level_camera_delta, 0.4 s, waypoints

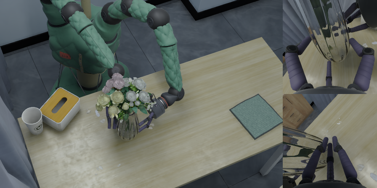R -34 1563 837, -3 49 -87, -100 -7 -1, 17. L 62 1566 856, -78 14 -61, -62 -15 77, 102. Camera 1681, 5 84 54, 100 -6 0

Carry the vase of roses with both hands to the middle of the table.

R628500536499469500502 L600502553500475500500
